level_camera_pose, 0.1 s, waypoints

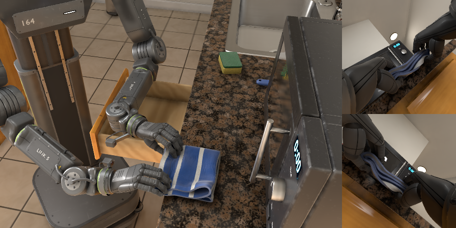R -7 633 452, 88 44 -14, 44 -90 -7, 5, tips 14 40 99, 18 57 105, 4 57 105, -11 54 103, -24 55 92. L 11 634 543, 66 53 -54, -41 85 34, 5, tips 14 -42 97, 17 -59 105, 3 -60 104, -10 -60 101, -23 -60 92. Camera 1545, 1 67 74, 100 -2 0
R498658363588544486544410493005t500500500i500500500m500500500r500500500l500500500 L503658386566553446459585534005t500500500i500500500m500500500r500500500l500500500

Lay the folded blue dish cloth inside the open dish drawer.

R498658363587548486547412492000t500498501i500491498m500492498r500496500l500498500 L503658386565553446459585534000t501490495i500518495m500511497r500501500l500503500
